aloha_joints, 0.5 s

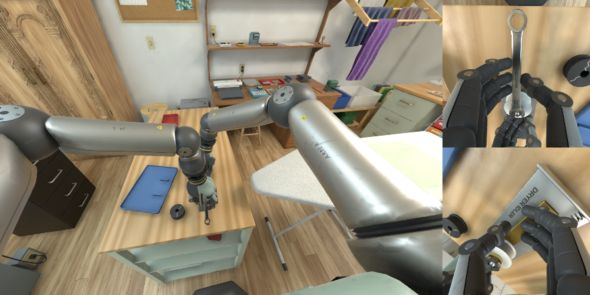R joints 104 3 -136 68 -38 47 -144, 582 -3 29, -24 27 -93, 62 -70 -36, 12, tips 0 -17 145, 23 16 147, 0 14 146, -23 13 146. L joints 102 13 -107 107 -68 7 89, 437 -14 62, -1 -9 -100, 10 99 -9, 9, tips 0 14 145, 23 -14 147, 0 -12 147, -23 -12 147. Torso joints 652. Base. Head -11 42. Camera 132 -16 607, 73 -15 -66, -20 -98 0
[1.774, 0.223, -1.863, 1.876, -1.189, 0.121, 1.555, 0.07, 0.000, 0.014, 0.145, 0.023, -0.014, 0.147, 0.000, -0.012, 0.147, -0.023, -0.012, 0.147, 1.814, 0.059, -2.370, 1.180, -0.662, 0.820, -2.520, 0.10, 0.000, -0.017, 0.145, 0.023, 0.016, 0.147, 0.000, 0.014, 0.146, -0.023, 0.013, 0.146, 0.652, 0.000, 0.000, 0.000, -0.198, 0.725]

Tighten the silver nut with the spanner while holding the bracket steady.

[1.783, 0.253, -1.877, 1.882, -1.173, 0.140, 1.407, 0.00, 0.000, 0.002, 0.140, 0.023, -0.007, 0.144, 0.000, -0.004, 0.144, -0.023, -0.006, 0.145, 1.774, 0.065, -2.379, 1.166, -0.642, 0.807, -2.534, 0.27, 0.000, -0.016, 0.145, 0.023, 0.018, 0.148, 0.000, 0.036, 0.153, -0.023, 0.055, 0.150, 0.651, 0.000, 0.000, 0.000, -0.198, 0.725]
